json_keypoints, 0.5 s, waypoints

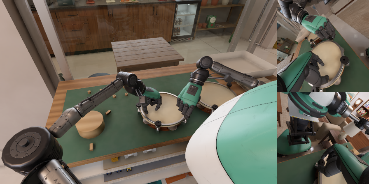R 485 -85 85, -1 -1 -100, -66 75 0, 11, tips 15 29 124, 15 67 125, 7 43 74, -10 41 66, -21 39 60. L 557 58 73, 1 -1 -100, -21 98 -1, 21, tips 15 -21 125, 15 -71 126, 6 -43 74, -10 -40 66, -22 -39 59. Base. Camera 112 214 569, 75 -16 -64, -22 -98 -1
{"right": {"points": [486.9, -84.1, 204.7, 495.8, -97.0, 84.7, 475.0, -73.6, 84.7], "thumb": [15.3, 28.9, 124.3], "index": [15.2, 67.2, 125.3], "middle": [6.6, 43.3, 74.5], "ring": [-9.6, 40.5, 66.0], "little": [-21.3, 39.2, 59.7]}, "left": {"points": [556.3, 59.1, 192.6, 553.1, 78.4, 72.5, 561.5, 38.2, 72.8], "thumb": [14.8, -21.2, 124.5], "index": [15.3, -71.1, 125.7], "middle": [6.1, -43.3, 74.2], "ring": [-9.6, -40.3, 66.0], "little": [-21.6, -39.3, 59.5]}, "base": [0.0, 0.0, 0.000]}

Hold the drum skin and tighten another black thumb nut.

{"right": {"points": [489.5, -84.0, 201.2, 494.4, -92.7, 81.2, 481.1, -77.7, 81.2], "thumb": [15.3, 35.1, 122.5], "index": [15.2, 60.6, 123.6], "middle": [6.6, 43.3, 71.5], "ring": [-9.6, 40.6, 63.0], "little": [-20.7, 39.3, 58.5]}, "left": {"points": [558.6, 60.1, 176.4, 553.1, 81.3, 56.5, 562.3, 39.2, 56.4], "thumb": [16.5, -20.3, 125.3], "index": [14.1, -74.7, 125.5], "middle": [6.5, -43.5, 74.5], "ring": [-9.7, -40.6, 65.3], "little": [-21.3, -38.4, 58.9]}, "base": [-0.1, 0.0, 0.000]}
